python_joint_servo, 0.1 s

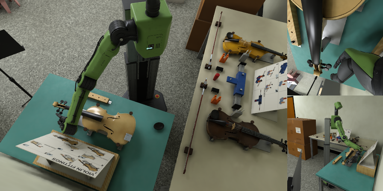R joints 16 41 46 -93 -58, 235 -640 124, -80 -59 -11, 12 3 -99, 10, tips 14 29 124, 16 65 125, 7 44 70, -10 41 63. Torso joints 855. Base. Camera 775 -235 1289, -43 13 -89, 23 97 3
arm.servo_j([0.271, 0.724, 0.798, -1.615, -1.012])
arm.gripper.move(0.010)
arm.move_thumb(0.014, 0.029, 0.124)
arm.move_index(0.016, 0.065, 0.125)
arm.move_middle(0.007, 0.044, 0.070)
arm.move_ring(-0.010, 0.041, 0.063)
torso.move(0.855)
base.move(0.000, 0.000, 0.000)

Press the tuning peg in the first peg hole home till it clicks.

arm.servo_j([0.234, 0.728, 0.857, -1.656, -0.996])
arm.move_thumb(0.015, 0.029, 0.124)
arm.move_index(0.016, 0.064, 0.125)
arm.move_middle(0.006, 0.044, 0.072)
arm.move_ring(-0.010, 0.040, 0.066)
